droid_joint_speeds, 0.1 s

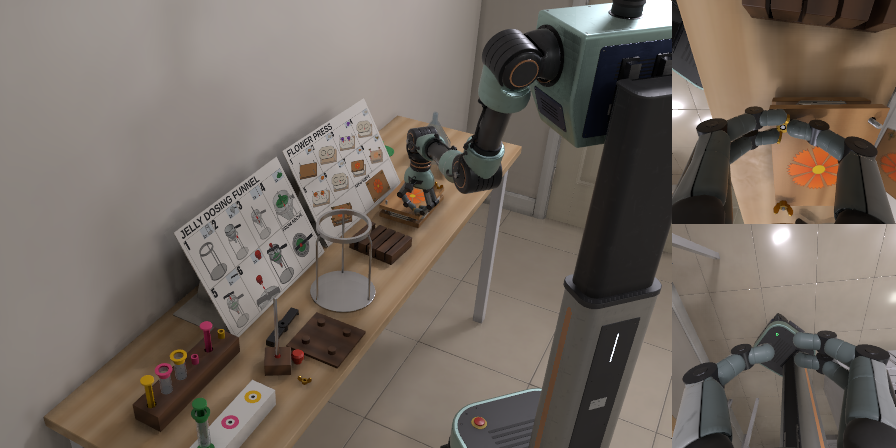R joints -31 42 111 37 -75 154, 271 -390 107, 1 2 -100, -76 -64 -2, 19, tips 0 -18 129, 12 17 130, -12 18 131. L joints 10 0 73 -1 -83 -140, 466 235 51, 0 1 -100, 77 63 0, 3, tips 0 11 129, 12 -6 130, -12 -11 130. Torso joints 914. Base. Camera -1192 1030 1229, 79 -26 -56, -31 -95 1

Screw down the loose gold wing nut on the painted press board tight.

[0.00, 0.00, 0.00, 0.00, 0.00, 0.00, 0.85, 0.000, 0.000, 0.000, 0.000, 0.000, 0.000, 0.000, 0.000, 0.000, -0.01, 0.05, 0.01, 0.14, 0.03, -1.74, 1.00, 0.000, 0.017, 0.010, 0.000, -0.020, 0.010, 0.000, -0.020, 0.000, 0.000, 0.000, 0.000, 0.00]
